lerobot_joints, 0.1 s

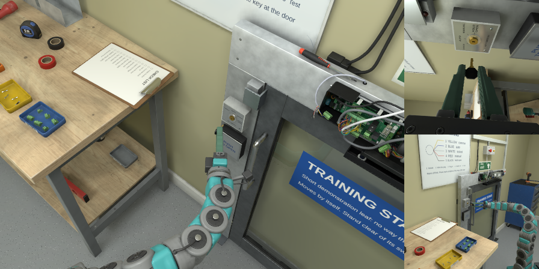R joints 60 2 19 23 -121 -18 -10, 430 -465 970, 99 -12 0, 0 0 -100, 21. Torso joints 205. Camera -245 -322 1838, 61 -8 -79, -9 -100 4
{"j1.pos": 60.2, "j2.pos": 2.4, "j3.pos": 18.6, "j4.pos": 22.7, "j5.pos": -121.2, "j6.pos": -17.8, "j7.pos": -10.1, "grip.pos": 26, "t1.pos": 204.6}

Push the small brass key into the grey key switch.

{"j1.pos": 59.1, "j2.pos": 2.2, "j3.pos": 19.7, "j4.pos": 23.1, "j5.pos": -121.0, "j6.pos": -16.9, "j7.pos": -12.8, "grip.pos": 0, "t1.pos": 204.6}
